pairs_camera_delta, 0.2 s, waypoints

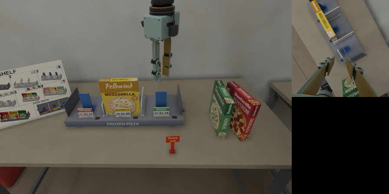R 69 -104 746, 5 81 58, 65 -47 60, 52. Base. Camera 625, -6 -82 -57

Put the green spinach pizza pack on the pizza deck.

position x=+57 y=+7 z=-6 rotation rx=+0.2 ry=+11.2 rz=+6.7 | base forward=+0 left=+0 turn_left=+0.0
